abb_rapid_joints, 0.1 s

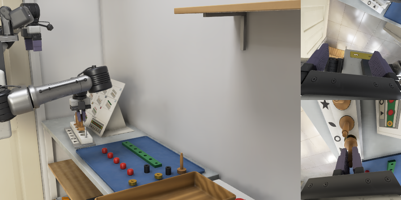R joints 100 14 -104 101 97 -77 10, 469 16 112, 0 0 -100, 96 -27 0, 11. L joints 132 38 -78 112 138 -109 86, 309 140 468, 0 0 -100, 0 -100 0, 94. Torso joints 291. Base. Camera -292 -1592 596, 58 78 -22, 80 -60 -3
T_ROB_R: MoveAbsJ [99.6,14.3,-103.8,100.6,97.1,-77.2,10.0], vmax, fine, tool0;
T_ROB_R: g_MoveTo 10.6;
T_ROB_L: MoveAbsJ [132.2,37.7,-77.8,111.9,137.7,-108.6,86.3], vmax, fine, tool0;
T_ROB_L: g_MoveTo 94.0;
Set_torso [291.0];
Set_base [0.0,0.0,0.0];

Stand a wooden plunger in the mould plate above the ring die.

T_ROB_R: MoveAbsJ [99.3,14.2,-104.1,100.6,96.7,-77.0,10.1], vmax, fine, tool0;
T_ROB_R: g_MoveTo 0.0;
